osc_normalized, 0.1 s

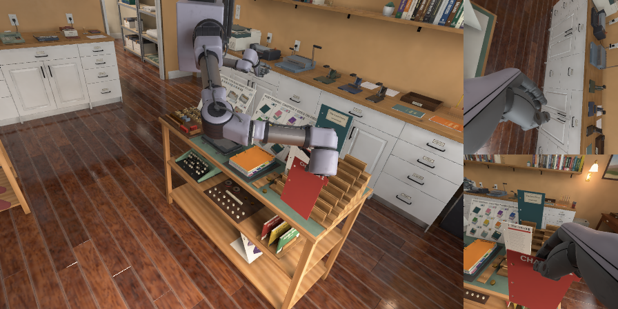R 420 -480 307, -19 49 -85, 81 57 15, 0, tips 15 41 124, 21 52 126, 5 51 125, -12 43 55, -28 40 51. L 404 513 356, 94 29 -18, 33 -58 75, 13, tips 15 -33 125, 22 -61 125, 5 -61 125, -11 -40 66, -27 -38 60. Base. Camera 76 -1237 867, 7 82 -56, 100 -3 8

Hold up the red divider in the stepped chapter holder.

[0.000, 0.000, 0.000, 0.000, 0.000, 0.000, 1.00, 0.000, 0.000, 0.000, 0.000, 0.000, 0.000, 0.000, 0.000, 0.000, 0.000, 0.000, 0.000, 0.000, 0.000, 0.000, 0.000, 0.000, 0.000, 0.000, 0.000, 0.000, 0.73, 0.000, 0.000, 0.000, 0.000, 0.000, 0.000, 0.000, 0.000, 0.000, 0.000, 0.000, 0.000, 0.000, 0.000, 0.000, -0.011, -0.006, -0.014]
